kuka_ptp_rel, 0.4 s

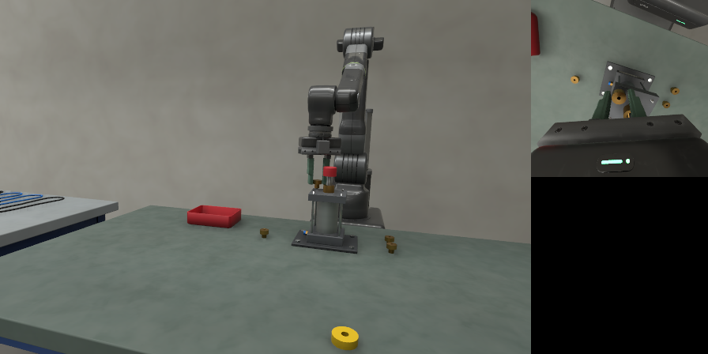R joints 3 11 108 0 61 154, 382 -81 167, 0 0 -100, -39 92 0, 30. Torso joints 446. Base. Camera 1301 32 300, -95 -28 -14, -28 96 3

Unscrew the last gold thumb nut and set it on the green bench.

PTP_REL {A1 -0.08, A2 -0.07, A3 0.16, A4 -0.08, A5 -0.15, A6 -5.92}
GRIP(0.3)
